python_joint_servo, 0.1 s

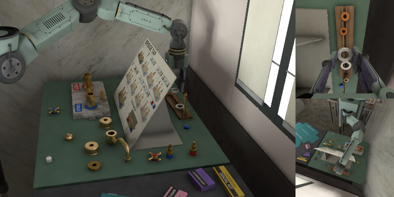R joints -36 116 125 65 -130 -73 75, 859 108 839, 0 0 -100, 100 1 0, 37. Torso joints 613. Base. Camera 427 -1116 1456, 22 86 -46, 97 -24 2
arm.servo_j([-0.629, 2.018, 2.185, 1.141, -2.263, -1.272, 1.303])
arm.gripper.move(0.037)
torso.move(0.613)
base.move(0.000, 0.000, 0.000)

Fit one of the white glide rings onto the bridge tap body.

arm.servo_j([-0.702, 2.000, 2.062, 1.093, -2.188, -1.378, 1.342])
arm.gripper.move(0.033)
